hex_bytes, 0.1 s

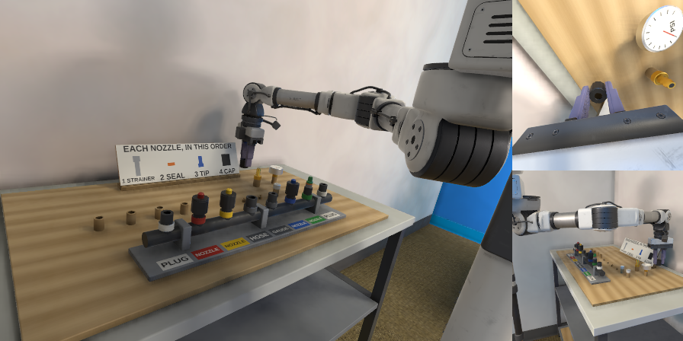R 2 253 976, -1 100 1, 45 1 -89, 28. Base. Camera 312, 4 28 96, 99 -14 0

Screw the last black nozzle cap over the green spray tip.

80F8E073980680E63FCF5800800800
